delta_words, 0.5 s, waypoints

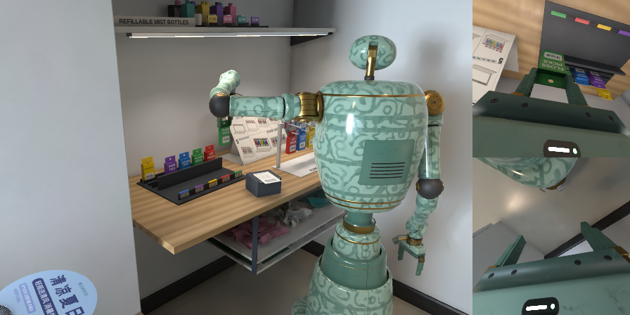R 808 1031 1463, 0 100 0, -27 0 96, 110. L -52 425 1690, -12 99 12, -71 0 -71, 54. Base. Camera 1500, 0 33 94, 100 -1 0

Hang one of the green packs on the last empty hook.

R right 1 down 1 tipaway 0 L right 2 up 1 tipaway 0 close 10 B481402499
